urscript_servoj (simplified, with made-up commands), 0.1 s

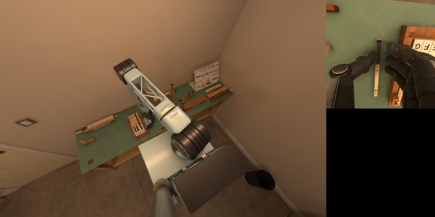R joints -14 78 -5 115 -33 -16 -46, 495 82 62, 0 6 -100, -3 100 6, 21, tips 0 -23 175, 30 21 178, 0 21 178, -30 22 179. Torso joints 894. Base. Camera 0 172 1229, 45 -24 -86, -47 -88 0
servoj([-0.2506, 1.3610, -0.0948, 2.0030, -0.5844, -0.2794, -0.8038])
rq_move(220)
set_thumb([0.000, -0.023, 0.175])
set_index([0.030, 0.021, 0.178])
set_middle([0.000, 0.021, 0.178])
set_ring([-0.030, 0.022, 0.179])
set_torso([0.894])
set_base([0.000, 0.000, 0.0000])

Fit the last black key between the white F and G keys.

servoj([-0.2558, 1.3700, -0.0989, 1.9970, -0.5800, -0.2825, -0.8036])
set_thumb([0.000, -0.023, 0.176])
set_index([0.030, 0.022, 0.178])
